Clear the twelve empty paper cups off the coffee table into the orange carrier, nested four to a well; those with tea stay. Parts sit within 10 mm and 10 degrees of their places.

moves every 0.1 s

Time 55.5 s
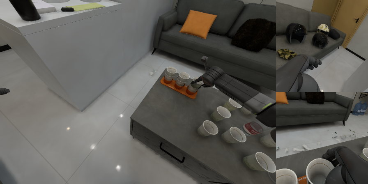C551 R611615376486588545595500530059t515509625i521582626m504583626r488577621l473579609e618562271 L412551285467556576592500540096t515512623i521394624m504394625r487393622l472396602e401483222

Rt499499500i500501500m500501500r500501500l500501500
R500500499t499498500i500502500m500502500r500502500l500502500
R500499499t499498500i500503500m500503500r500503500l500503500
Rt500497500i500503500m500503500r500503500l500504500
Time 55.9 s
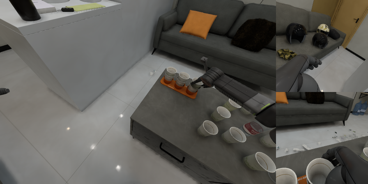C551 R611616376486588545595500530063t514507625i521585626m504585626r488579621l472581609e618562271 L412551285467556576592500540096t515512623i521394624m504394625r487393622l472396602e401483222

Rt500494500i500507500m500507500r500507500l500507500
Rt500494500i500508500m500508500r500514500l501510499
Rt501496500
hold
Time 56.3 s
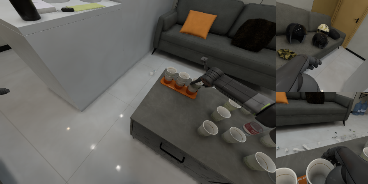C551 R611616376486588545595500530077t515501625i521593626m504593626r488593622l473592608e618562271 L412551285467556576592500540096t515512623i521394624m504394625r487393622l472396602e401483222

Rl499503499
R500498499l499503499
hold
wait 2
R500490499
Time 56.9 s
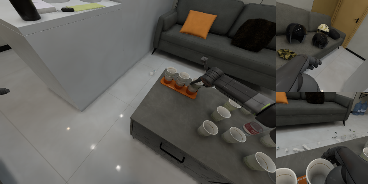C551 R611616376486588545595500530078t515500625i521593626m504594626r488594621l472595607e618562271 L412551285467556576592500540096t515512623i521394624m504394625r487393622l472396602e401483222

R500482498
R499476489501499500500
R497478477500497500500t500496500i500504500m500504500r500504500l500503499
R497484461500495500500
